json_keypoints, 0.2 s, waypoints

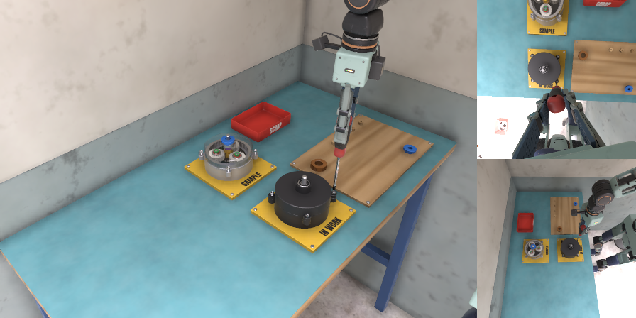R 446 34 1100, 1 1 -100, 31 -95 0, 31. Base. Camera 83 720 1583, 56 -57 -60, -72 -70 -1
{"arm": {"points": [444.9, 33.5, 1220.0, 437.9, 58.4, 1100.1, 453.5, 10.1, 1099.9]}, "base": [0.0, 0.0, 0.000]}

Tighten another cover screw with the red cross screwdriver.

{"arm": {"points": [445.0, 34.2, 1220.4, 438.1, 42.3, 1100.5, 452.5, 28.4, 1100.4]}}
